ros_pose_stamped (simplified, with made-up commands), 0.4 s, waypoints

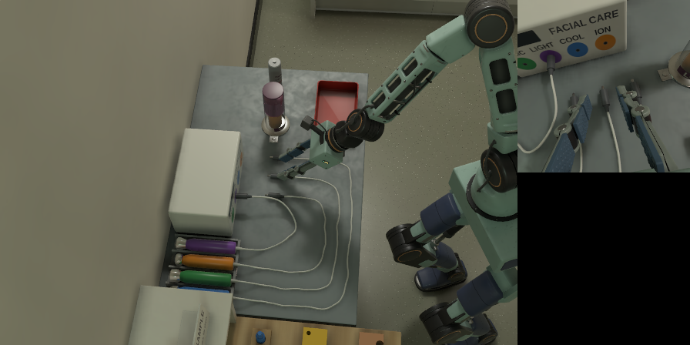R 497 -247 65, 61 -27 -74, -39 -92 1, 41. Camera 736 630 1612, -9 -49 -87, -96 29 -6
pose: {position: {x: 0.4972, y: -0.2470, z: 0.0649}, orientation: {x: 0.916, y: -0.182, z: 0.349, w: 0.077}}
gripper: {position: 0.0415}

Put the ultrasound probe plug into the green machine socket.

pose: {position: {x: 0.5120, y: -0.2510, z: 0.0253}, orientation: {x: 0.915, y: -0.188, z: 0.348, w: 0.079}}
gripper: {position: 0.0267}
